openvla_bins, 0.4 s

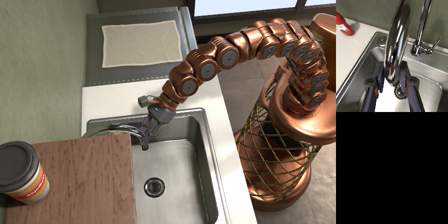R -83 80 1031, -58 77 27, -56 -61 55, 23. Camera 2089, -1 -55 -83

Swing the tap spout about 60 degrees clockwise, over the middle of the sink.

128 128 128 127 127 127 114
